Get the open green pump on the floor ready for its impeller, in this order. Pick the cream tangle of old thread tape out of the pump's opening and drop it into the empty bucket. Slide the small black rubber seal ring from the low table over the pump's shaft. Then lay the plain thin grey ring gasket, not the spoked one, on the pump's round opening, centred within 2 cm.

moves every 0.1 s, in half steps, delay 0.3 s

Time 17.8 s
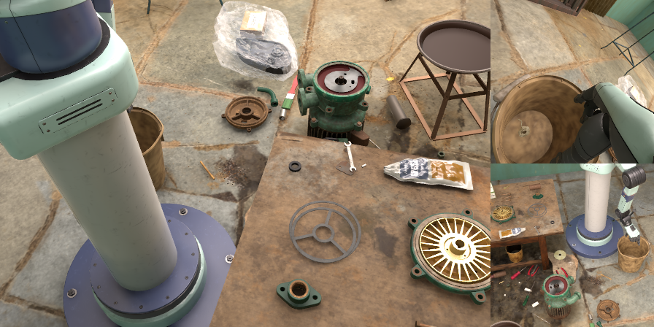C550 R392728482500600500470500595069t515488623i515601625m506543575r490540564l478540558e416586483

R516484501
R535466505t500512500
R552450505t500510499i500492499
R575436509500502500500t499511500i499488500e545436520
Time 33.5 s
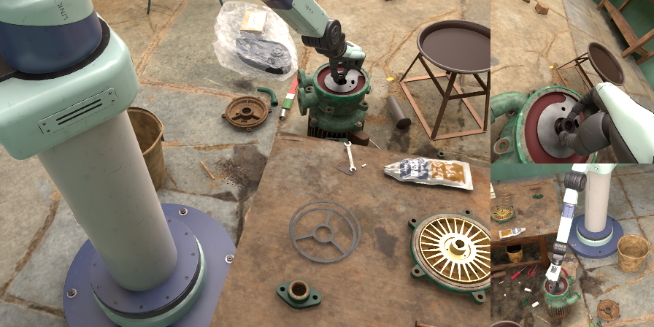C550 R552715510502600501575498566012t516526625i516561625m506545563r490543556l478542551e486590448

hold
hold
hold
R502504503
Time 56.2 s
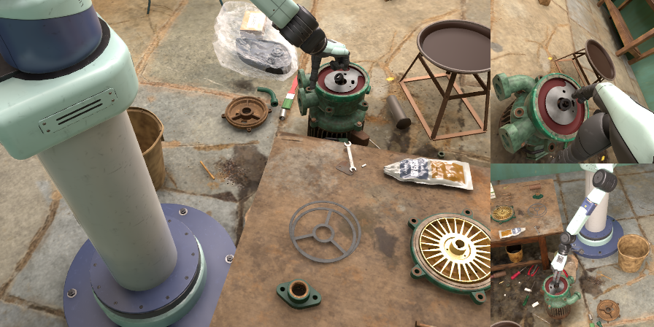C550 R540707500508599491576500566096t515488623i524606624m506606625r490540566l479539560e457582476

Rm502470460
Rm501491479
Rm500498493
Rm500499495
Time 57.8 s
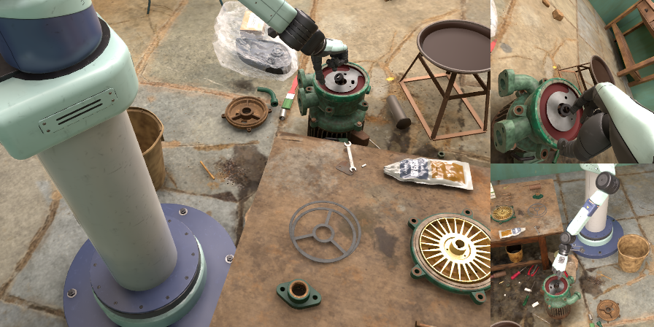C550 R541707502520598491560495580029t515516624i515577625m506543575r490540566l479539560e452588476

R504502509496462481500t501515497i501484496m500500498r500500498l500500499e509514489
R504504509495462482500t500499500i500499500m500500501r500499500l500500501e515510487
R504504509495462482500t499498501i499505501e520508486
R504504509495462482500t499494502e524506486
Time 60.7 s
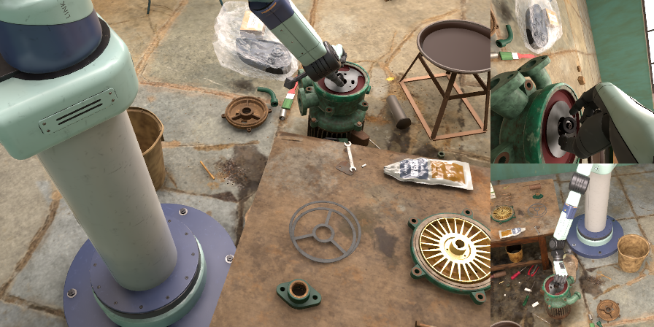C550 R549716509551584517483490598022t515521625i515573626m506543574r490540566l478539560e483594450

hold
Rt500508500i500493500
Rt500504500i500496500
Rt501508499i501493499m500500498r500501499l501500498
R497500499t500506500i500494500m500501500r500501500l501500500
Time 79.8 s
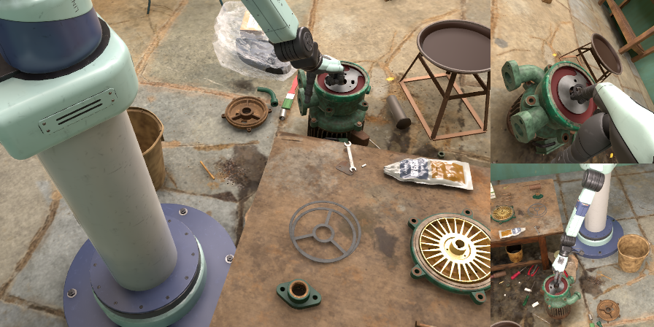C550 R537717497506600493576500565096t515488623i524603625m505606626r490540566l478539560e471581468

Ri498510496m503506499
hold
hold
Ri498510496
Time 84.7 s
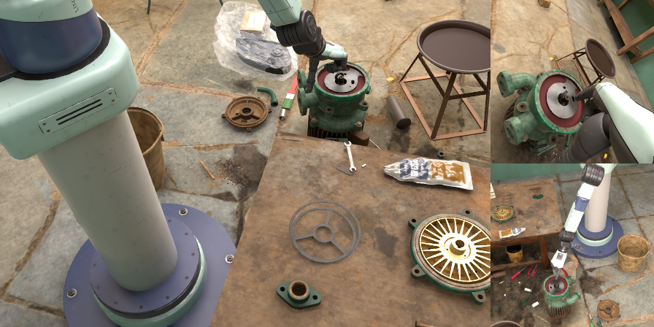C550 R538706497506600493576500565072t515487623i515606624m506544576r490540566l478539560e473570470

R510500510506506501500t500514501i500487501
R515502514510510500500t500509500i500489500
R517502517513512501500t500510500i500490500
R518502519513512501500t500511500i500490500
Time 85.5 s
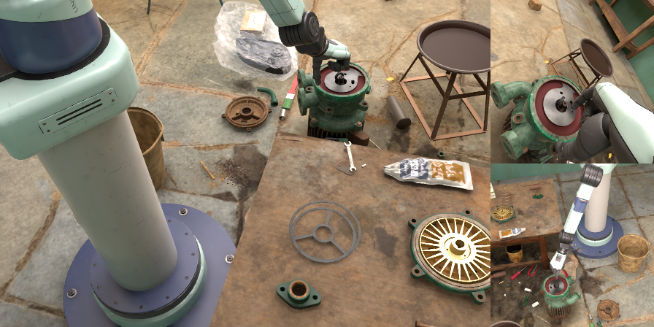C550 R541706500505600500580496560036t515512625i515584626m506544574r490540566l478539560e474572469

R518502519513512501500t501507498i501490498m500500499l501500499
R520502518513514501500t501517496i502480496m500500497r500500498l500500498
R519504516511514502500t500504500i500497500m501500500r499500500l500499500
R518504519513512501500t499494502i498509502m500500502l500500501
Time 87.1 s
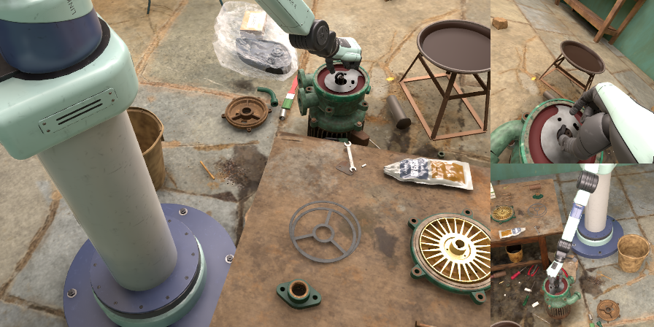C550 R551710512504597523592488537022t515521624i515573626m506544574r490540566l479539560e476586462

R500508500
R499516498499500503500
R498524497498502504500
R499524498
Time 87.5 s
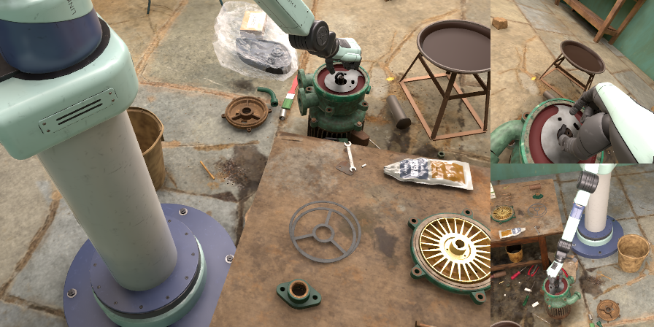C550 R551711512504597523592488536022t515521624i515573626m506544574r490540566l479539560e475587462

R497522499
R498518501
R498514501e506518484
R500512500e512512479
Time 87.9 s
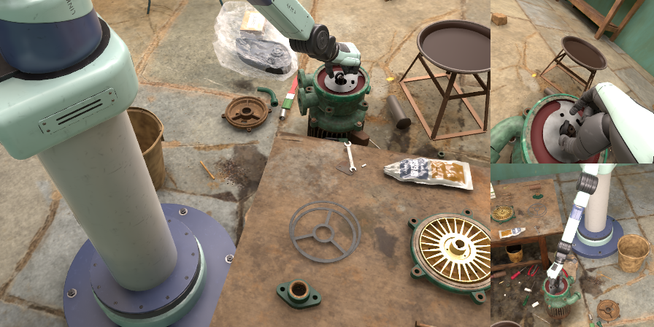C550 R550715512502598522593490536022t515521624i515573626m506544574r490540566l479539560e475591460

R502508499e515506483
Re506504491
hold
hold
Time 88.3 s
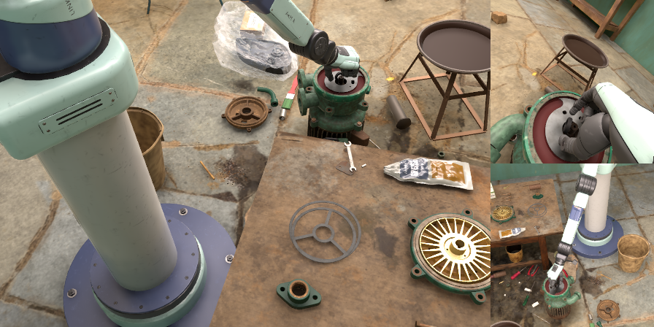C550 R550717512502598522593490536022t515521624i515573626m506544574r490540566l479539560e475594458

hold
Rt500512500i500487500
hold
Rt500506500i500494499
Rt501504499i501495498m500500499r500500499l500500499
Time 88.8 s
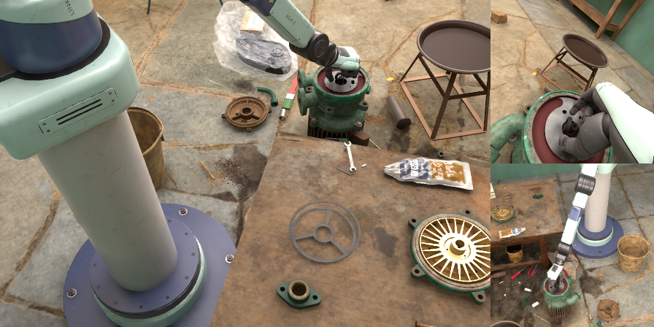C550 R550717512503598522593490536022t515521624i515573626m506544574r490540566l479539560e476595456

Rt501506498i501493497m500500497r500500497l500500497
Rl501500497
Rt501508498m500500497r500500497
Ri501494499m500500497r500500497l501501498
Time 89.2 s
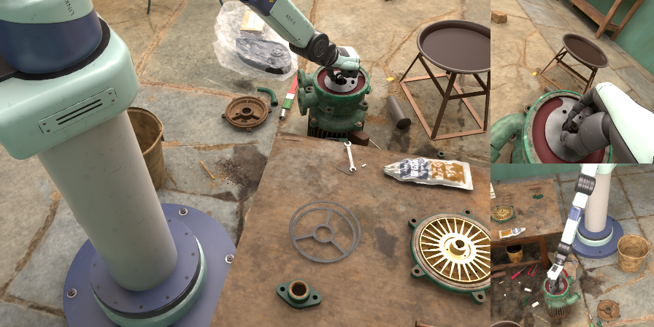C550 R550717512502598522593490536012t515527625i515565625m506544574r490540566l479539560e476595456

Rm500500497l500500498
Rm500500497r500500497l500500498
Ri501493498m500500497r500500497l500500498
hold
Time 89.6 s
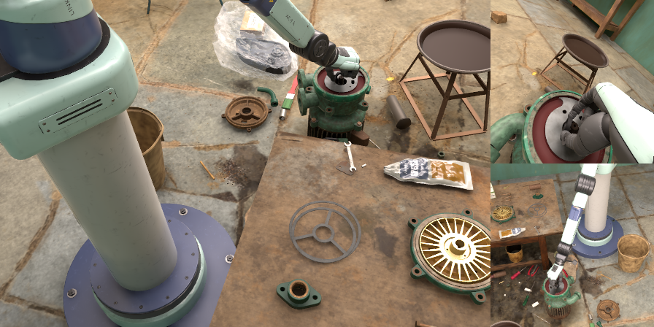C550 R550717512502598522593490536011t515528624i515564625m507544570r490540562l479540556e476595456

Rm500500497r500501498l500501498
hold
hold
R500496500m500501500r499502499
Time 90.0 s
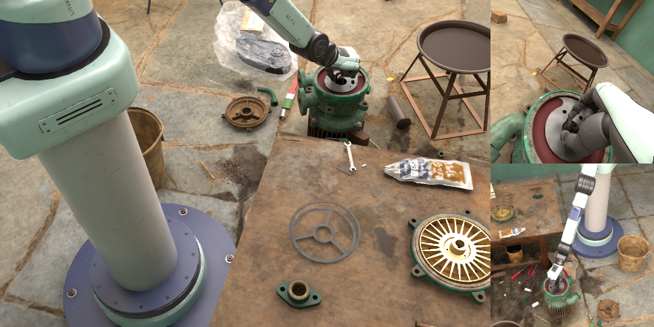C550 R550717512502598522593490536011t515528624i515565625m507544566r490540559l479540554e476595456

R498492501
R498488501
R499486503
R503482501
R503476501
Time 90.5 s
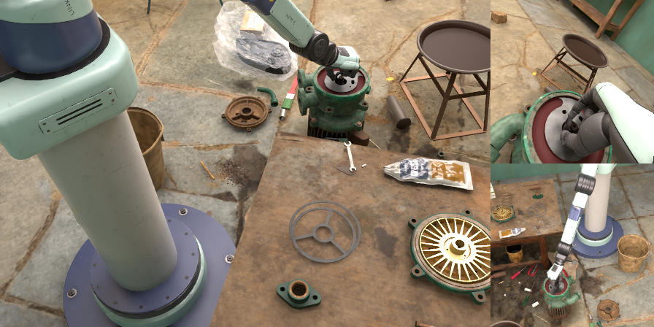C550 R550717512503598522593490536011t515528624i515565625m507545564r490542557l478541552e476594457

R502476499
R498478501
R497486499
hold
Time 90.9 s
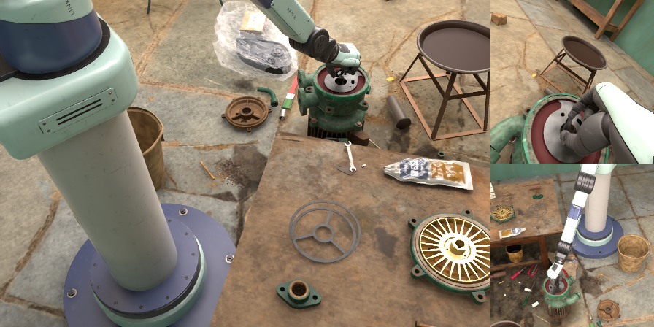C550 R550714512503598522593490536011t515528624i515565625m507545565r490542557l478541552e478589458

hold
hold
R496502501497500502500
R487504499492500503500
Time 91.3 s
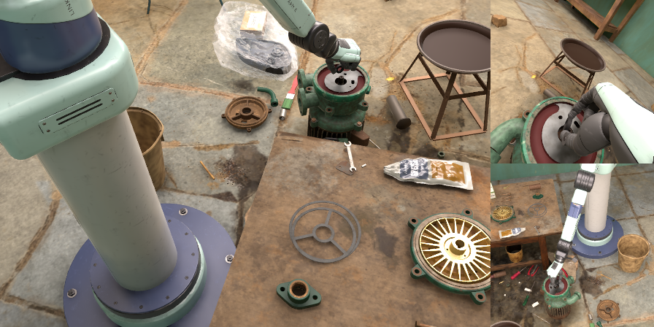C550 R550711512503598522593490536011t515528624i515565625m507545565r490542557l478541552e479585460

R479508498486500505500t500506499i500494499
R473508497483502504500r500500501
R476512497485502503500m500500501
R482514498490502502500i501494499l500500501
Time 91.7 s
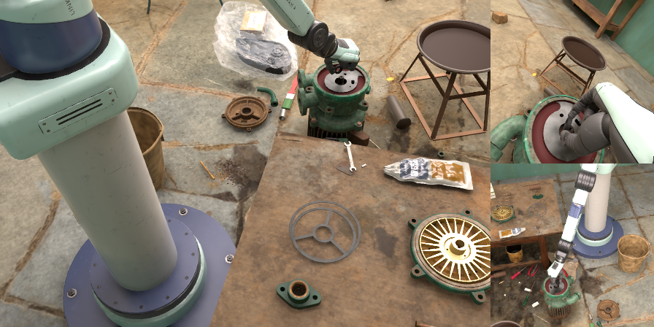C550 R549711512501598519593492536011t515528624i515565625m507545565r490542557l478541552e478585461

R489518498
R493520500
R496518501
R498514501
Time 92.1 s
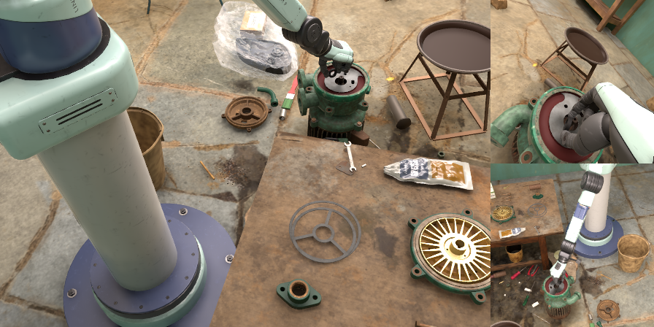C550 R545714511500599511593496536012t515528624i515565626m507545565r490542558l478541553e471586466

R500508500
R500506500504500502500
R499506498507500503500
R500506500511500505500
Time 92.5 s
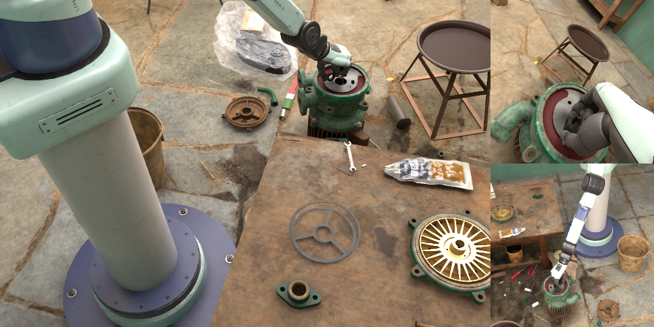C550 R544716511499599511593497536012t515528624i515565626m507545565r490542558l478541553e468591465

R498506501511500505500
R499506503511500505500
R499506503509500503500
hold
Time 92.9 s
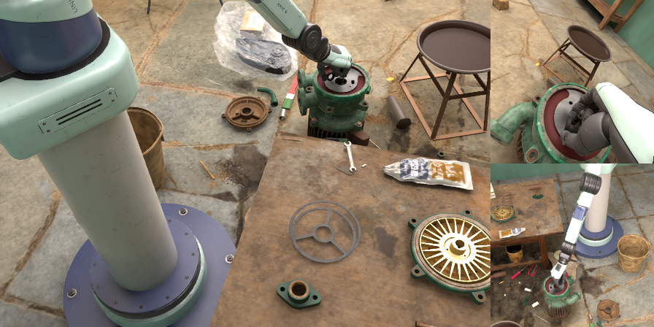C550 R544717511498599515593497535011t515528624i515565626m507545565r490542558l478541553e472590463

hold
R499504498
hold
hold
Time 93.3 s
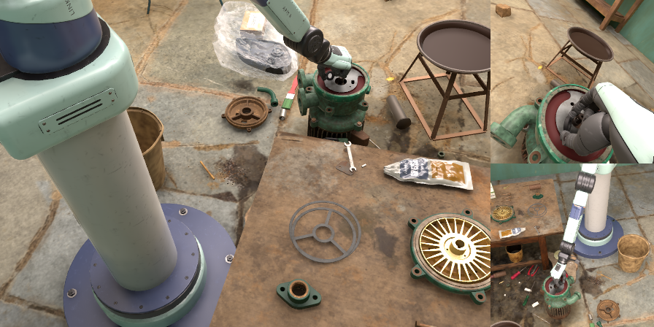C550 R544717512496598520594497535012t515528624i515564626m507545565r490542558l478541553e477589459

R497508499504498502500
R498510501509498503500
R497510499513500505500
R498506501516500506500
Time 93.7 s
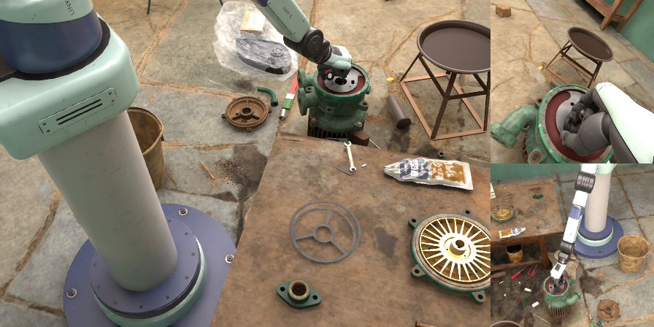C550 R544717512496598520594497535012t515528624i515564626m507545565r490542558l478541553e478588459

R498506501516500506500
R499506503516498506500
R499506503515498507500
R500504500513500505500
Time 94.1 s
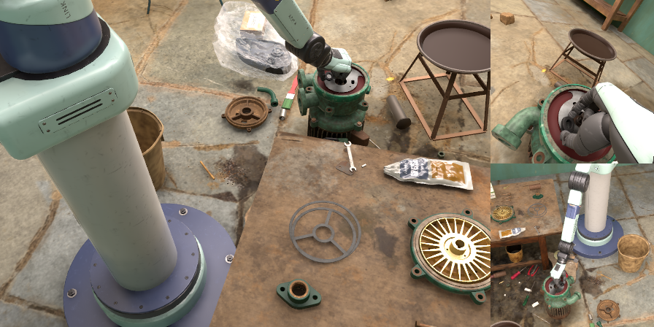C550 R543718512493596527593497535012t515528624i515565626m507545565r490542558l478541553e483589453

R500504500509500503500
hold
hold
Rt501507498i500496499
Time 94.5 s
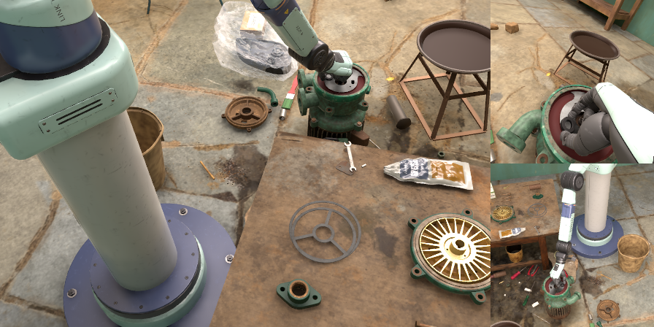C550 R544718513490593535593497535012t515527624i515564625m507545565r490542558l478541553e489592443

hold
R498502501
R498494501
R500484500
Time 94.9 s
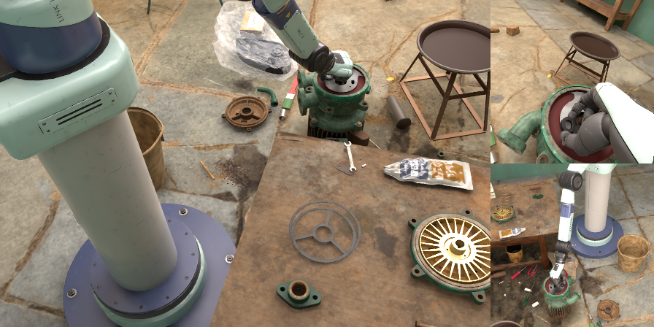C550 R544718513490593536593497536012t515527624i515564625m507545565r490542558l478541553e490593441

R504478499499498498500
R508478497496494498500
R508482497494490495500
R506486498492486491500
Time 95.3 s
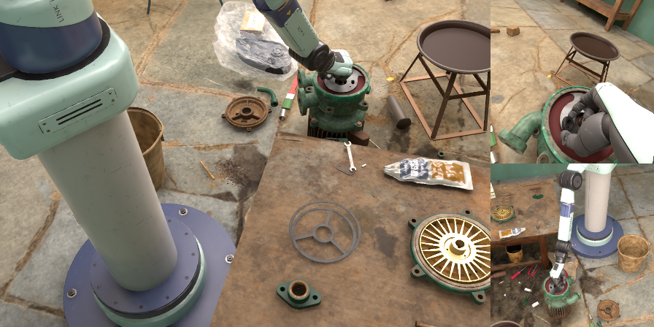C550 R544717513489593536593497536012t515528624i515565626m507545565r490542558l478541553e490592441

R504492499489484491500
R504494499489484491500
R508496497489484491500
R508496497490484490500
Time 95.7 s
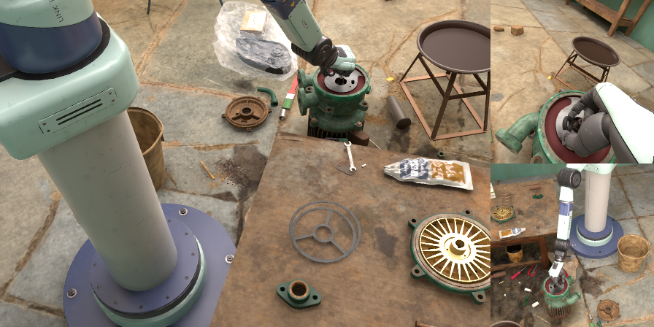C550 R545714512491594532591495542012t515528624i515565626m507545565r490542558l478541553e492588442

R506496498490484490500
R506496498490484490500
R506498498489484491500
R506498498489484491500
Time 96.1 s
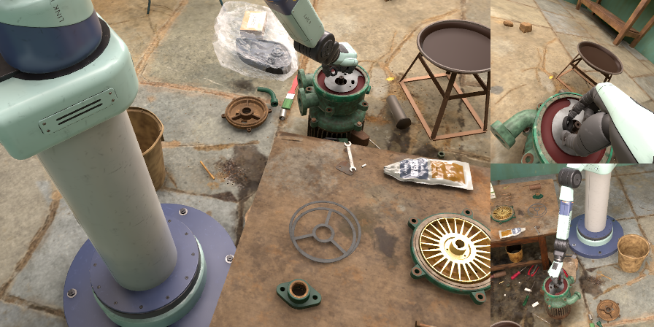C550 R546713512494597525586492551012t515528624i515565626m507545565r490542558l478541553e492586443

R506496498490486490500
R506496498490486490500
R507498495490490490500
R509500496490494490500
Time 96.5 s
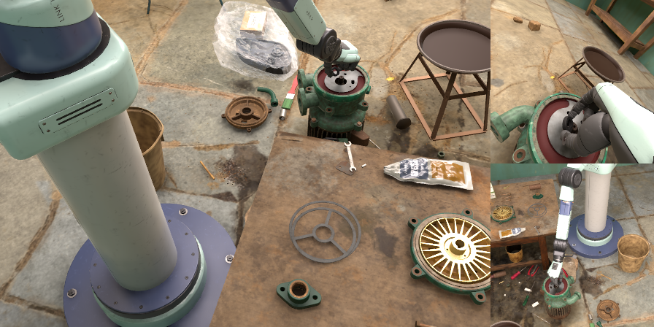C550 R547713511498598518580491560012t515528624i515565626m507545565r490542558l478541553e492586444

R511502495492498488500
R511502495494500487500
R509504496495500489500
R508506497495500489500
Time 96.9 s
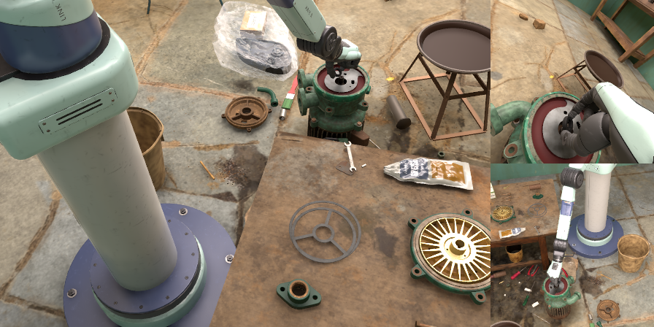C550 R549712510503599512576489565012t515528624i515565626m507545565r490542558l478541553e491585447

R508510497
R502512499
hold
R500504500
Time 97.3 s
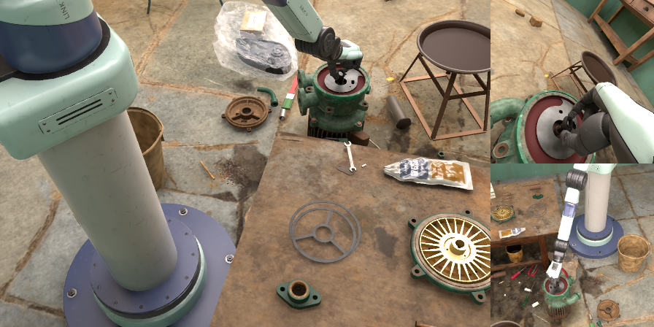C550 R551713509510599509575486565012t515528624i515565626m507545565r490542558l478541553e486586452

hold
hold
hold
R499502498504500495500
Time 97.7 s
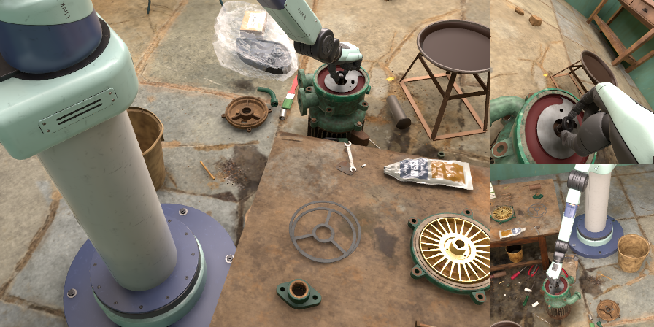C550 R551714509511599509575486565012t515528624i515565626m507545565r490542558l478541553e485588452

R497504495507500493500
R495504496507500493500
R498504497504502495500
R497506499
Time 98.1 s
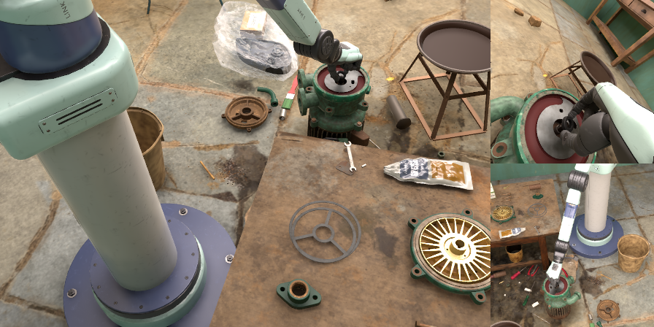C550 R551714509512599510574484565011t515528624i515565626m507545565r490542558l478541553e484588452

hold
hold
hold
hold
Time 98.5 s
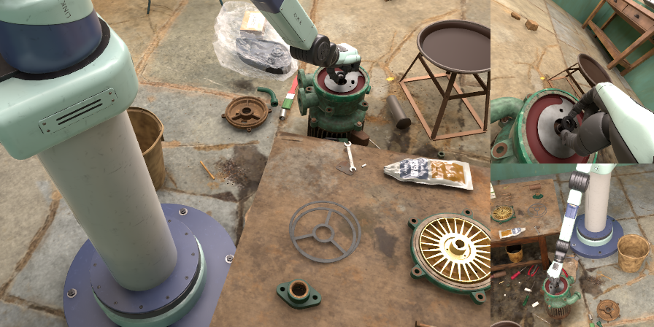C550 R551715509515598513574480564011t515529624i515566626m507545565r490542558l478541553e483589453

R501500497
hold
hold
R499502498
hold
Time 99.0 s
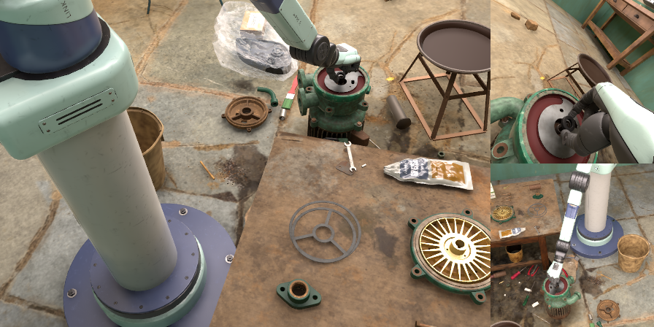C550 R551715509515598513574480564011t515529624i515566626m507545566r490542558l478541553e483589453

Rt500504499
hold
hold
R500500500499498498500
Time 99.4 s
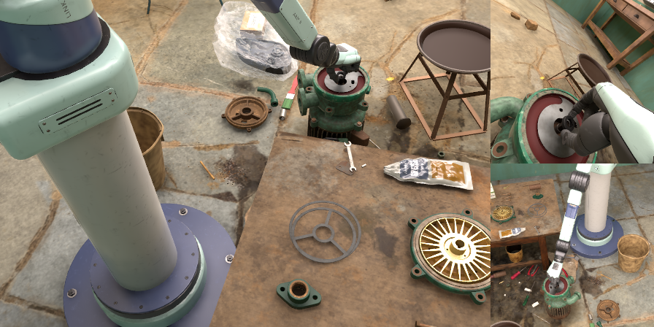C550 R551715509515598513574480564011t515529624i515566626m507545566r490542558l478541553e483589453

R500498500498496497500
R500496500495490493500
R498498501493486490500
R498498501490480485500i501493498
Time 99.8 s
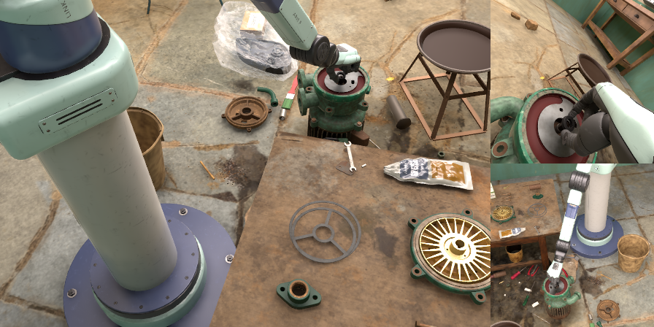C550 R551715509515598512574480564011t515529624i515566626m507545566r490542558l478541553e483589453

R497500502487478485500
R497500502486476483500
R497500502486476483500
R498500501487476482500
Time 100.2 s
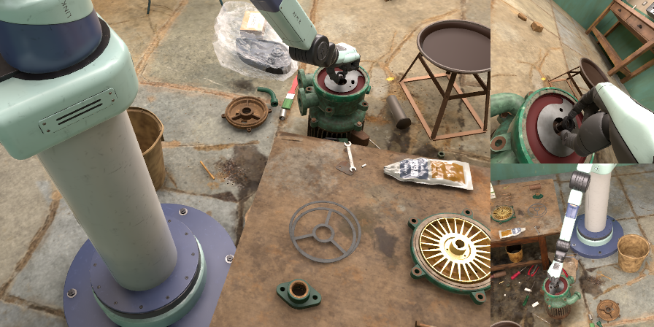C550 R551715508520598510568479570011t515528624i515565626m507545565r490542558l478541553e482589454

R498500501487476482500
R498502501489478484500
R497502499489482488500
R498502501494488492500
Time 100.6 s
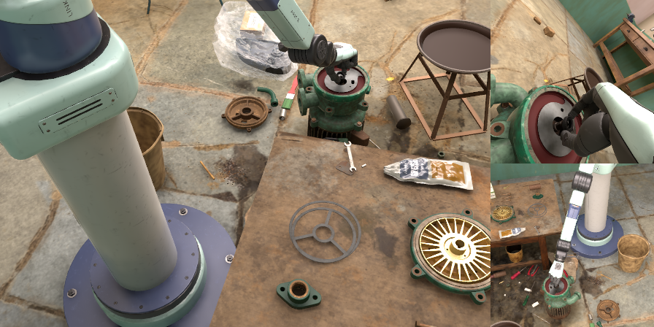C550 R551714509529595505554479581012t515528624i515565625m507545566r490542558l478541553e480589456

R500502500497494495500
hold
hold
hold
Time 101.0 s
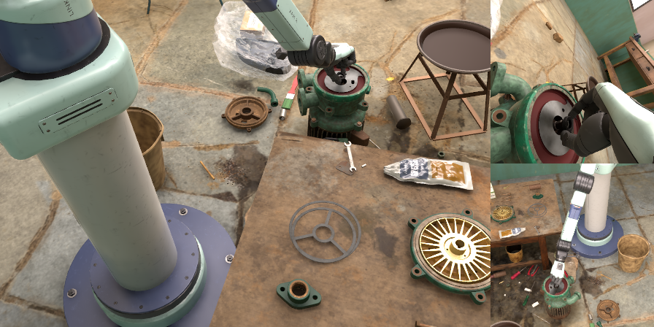C550 R550715509537593503543480588012t515528624i515565625m507545565r490542558l478541553e479590457

Rt501511498i502490498m500499501r500500501
R501500502t502518495i503483495m500499500r500499500
R501502502t502522493i503480493m500500499r500500499l501500499
Ri503479492m500501498r500501498l501501498
Ri503479493m500501498r500501498l500501498
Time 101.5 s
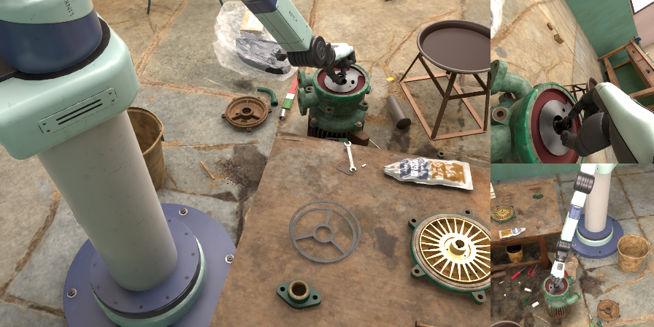C550 R550715509538593503542480589011t515528624i515565625m507544566r490542559l478541553e478591457

R500502500r500501498
Rm500500499
hold
hold
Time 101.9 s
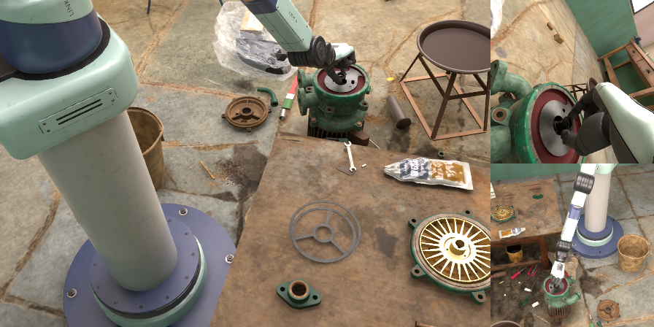C550 R551715509537593503542480589009t515530624i515564625m507545564r490543557l478542552e478591457

R501502502502500499500
R499502503503500498500
hold
R501500504504500499500
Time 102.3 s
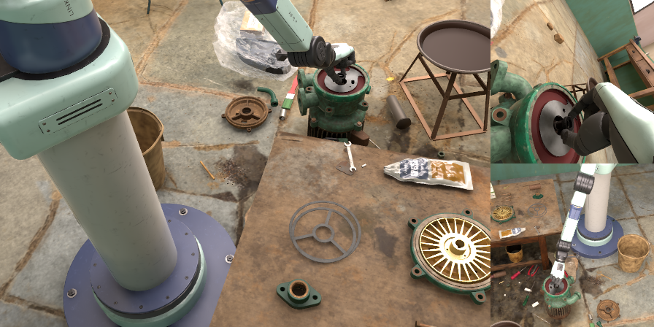C550 R551715509538593503542480589009t515530624i515564625m507545563r490543556l478542551e478591457

hold
R502500506
R502500506
R502500506
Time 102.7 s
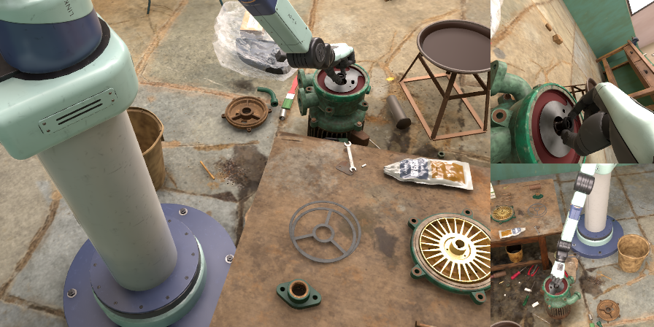C550 R551715509538592505541478588009t515529624i515563625m507545563r490543556l478542551e478592457

hold
Rt504522493i503482493
hold
hold
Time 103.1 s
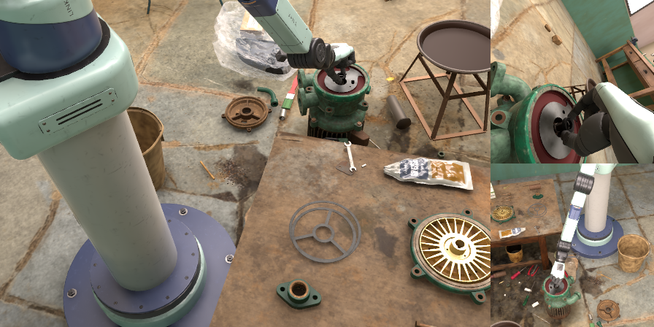C550 R551715510538592505542478588010t514528624i515562625m507545563r490543556l478542551e478592456

R502500506t504528490i504478491
R502502506t504529489i504477490
R500504507t505529489
R498504508498500501500
R503504508
